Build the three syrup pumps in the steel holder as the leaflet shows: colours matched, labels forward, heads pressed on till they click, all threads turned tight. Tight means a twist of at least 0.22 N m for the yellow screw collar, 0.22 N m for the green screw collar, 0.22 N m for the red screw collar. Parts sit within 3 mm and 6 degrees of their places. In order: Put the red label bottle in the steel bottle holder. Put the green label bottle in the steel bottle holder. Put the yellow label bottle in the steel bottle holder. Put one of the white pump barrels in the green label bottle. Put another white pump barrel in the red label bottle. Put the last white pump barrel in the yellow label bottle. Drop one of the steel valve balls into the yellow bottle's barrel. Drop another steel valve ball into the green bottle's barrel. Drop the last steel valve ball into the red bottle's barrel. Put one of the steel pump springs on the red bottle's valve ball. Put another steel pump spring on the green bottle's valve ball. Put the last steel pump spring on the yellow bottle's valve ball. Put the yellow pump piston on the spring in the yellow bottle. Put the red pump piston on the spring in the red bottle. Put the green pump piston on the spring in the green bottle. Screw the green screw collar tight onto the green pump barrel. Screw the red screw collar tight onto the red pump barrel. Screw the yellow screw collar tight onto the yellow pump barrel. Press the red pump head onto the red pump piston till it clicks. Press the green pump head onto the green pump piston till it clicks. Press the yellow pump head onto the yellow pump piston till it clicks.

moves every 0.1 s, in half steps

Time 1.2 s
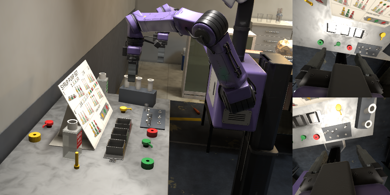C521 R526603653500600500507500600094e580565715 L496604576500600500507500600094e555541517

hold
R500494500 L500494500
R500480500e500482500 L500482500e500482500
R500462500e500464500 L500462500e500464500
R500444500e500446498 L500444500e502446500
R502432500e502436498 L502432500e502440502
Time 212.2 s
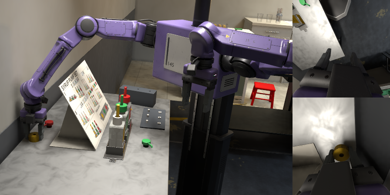C521 R397677568500600500400500505047e442563608 L548599494500600500579500439064e629553476

R500500500500500500490
R500488500500500500490
R502464500500500500490e499472516
R504426500
R506382500
R510348499500500500500
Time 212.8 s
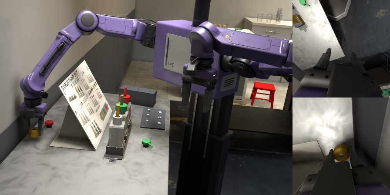C521 R397668568500600500400500505047e442557611 L547600494500600500579500439064e629553476

R514326501
R516316501
R516314503
R522314500e544400551
R530316498
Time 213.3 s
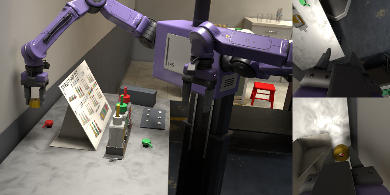C521 R400634568499600499400499505047e449534620 L548599494500600500579500439064e629553476

R546328496502482498500
R562346493502450498500
R577374490502412498500
R591398487502382500500
R603422486502362500500e516488567
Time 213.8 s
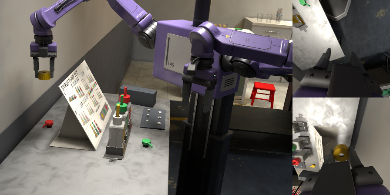C521 R411605566500600500404499470047e457521630 L548599494500600500579500439064e629553476

R613442483502354500500e507500564
R621460480502350500500e498512554
R625476480502350498500
R627488478500350498500
R627500478500350498500
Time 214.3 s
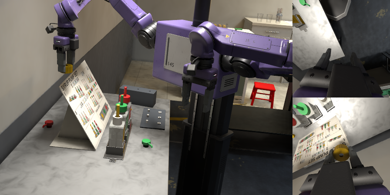C521 R434597563499600500471500404047e458522640 L548599494500600500579500439064e629553476

R627510480500348500500
R627518480500348500500e476530498
R627526480500350500500e473532486
R625534480500350498500
R621544480500350498500
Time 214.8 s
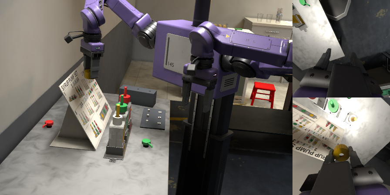C521 R458601558499600500566501425047e454527640 L548599494500600500579500439064e629553476

R617552482502350498500
R609564483500352498500
R601574486500354498500e469546436
R585576489500368498500e469552440
R562568493500394498500
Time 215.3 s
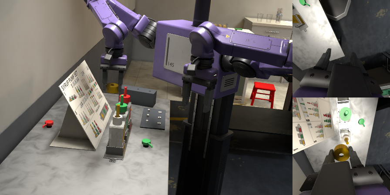C521 R479613555499600501599501512047e448534629 L548599494500600500579500439064e629553476

R540550495500426498500
R522532498500456498500
R512516499500476498500
hold
hold
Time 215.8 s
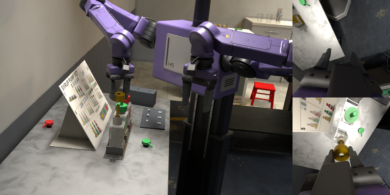C521 R484619555500600500589500545047e446538625 L548599494500600500579500439064e629553476

hold
hold
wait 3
R498514504
R497528506
R497542506
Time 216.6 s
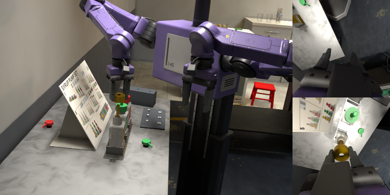C521 R484621555500600501589500546047e446539625 L548599494500600500579500439064e629553476

R498544502498500500500
R498546502
R500544500
R500544500
R500544500
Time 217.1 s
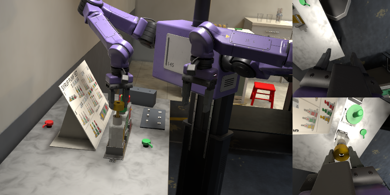C521 R483630555500600500589500546047e444543622 L548599494500600500579500439064e629553476

R500544500
R500544500
R500542500e493526487
R500540502
R502528502
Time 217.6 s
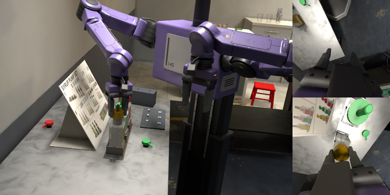C521 R483638555500600500589500546047e443547620 L548599494500600500579500439064e629553476

hold
hold
hold
hold
R500502500500524500500
R500502500500566500500
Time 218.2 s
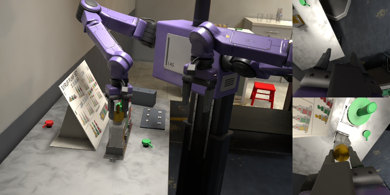C521 R484640555500600500590500544046e443548619 L548599494500600500579500439064e629553476

R500502500500608500500
R500500500500636500500
R500500500500646500500
R498500500500650500500
R498502500500650500500
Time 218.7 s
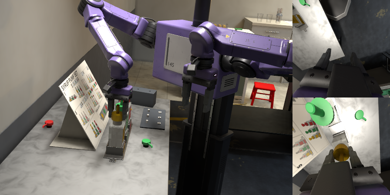C521 R484640555500600499593500464046e446540616 L548599494500600500579500439064e629553476

R498502500500650500500
R500502500500650500500
R500502500500650500500
R500500500500650500500
R500502500500650500500
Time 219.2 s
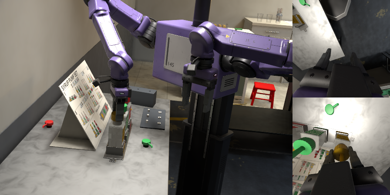C521 R484640555500600499520500402046e453530611 L548599494500600500579500439064e629553476

R498502500500650500500
R498500500500648500500
R498500500500648500500
R498502500500648500500
R498502500500650500500
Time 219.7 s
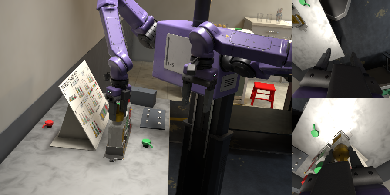C521 R484640555500600500429500430046e465519604 L548599494500600500579500439064e629553476

R498502502500650500500
R498502502500650500500
R498502502500650500500
R498502500500650500500
R498502500500648500500
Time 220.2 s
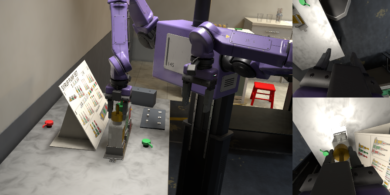C521 R484641555500600500403500523046e480512596 L548599494500600500579500439064e629553476

R498502500500648500500
R498502500500648500500
R498502500500642500500
R500502500500632502500
R498502500500614502500
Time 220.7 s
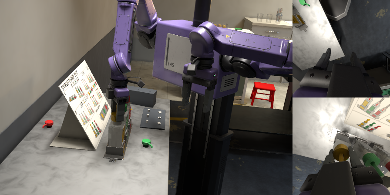C521 R484641555500600500464500593046e492510591 L548599494500600500579500439064e629553476

R498500500498594502500
R498500500498568502500
hold
hold
R498500500500506500500
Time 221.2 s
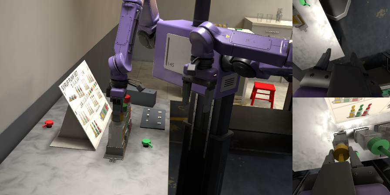C521 R484641555500600500509500600046e497510589 L548599494500600500579500439064e629553476

hold
hold
hold
R500500500500500502513
hold
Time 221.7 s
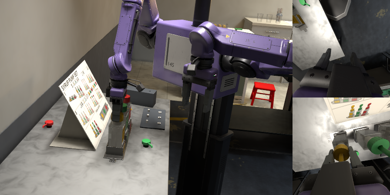C521 R483641555500600500510500600047e497510589 L548599494500600500579500439064e629553476

hold
hold
R500502500500476500500
R500502500500436500500
R500502500500398498500
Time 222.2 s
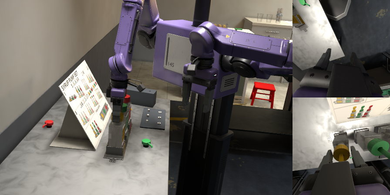C521 R484641555499600500500500600059e496510589 L548599494500600500579500439064e629553476

R500500500500374498500
R500500502500364500500
R500500502500362500500
R500500500500360500500e442510525
R500500500500360500500
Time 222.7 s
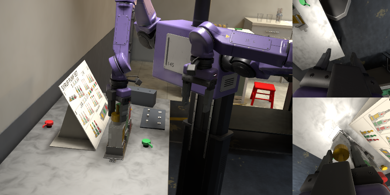C521 R484641555500600500423500563059e487511593 L548599494500600500579500439064e629553476

R500500500500360500500
R500500500500362500500
R500500500500384502500e444520525
R500500500500424502500
hold
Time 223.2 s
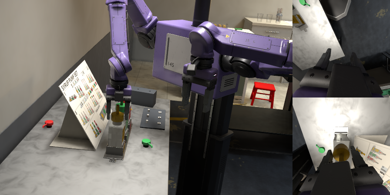C521 R483641555500600500401500484059e475514598 L548599494500600500579500439064e629553476

hold
R500500500500496500500
hold
R500500500
hold
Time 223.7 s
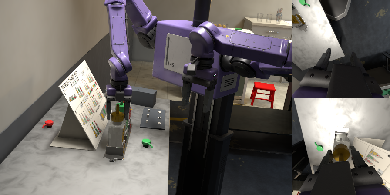C521 R483641555500600500402500478059e474514598 L548599494500600500579500439064e629553476

R500500500500502500460
R500500500500500500460
R500500500500500500460
R500500500500500500490
R500502500500500500490
R500502500500500500490
R500504500
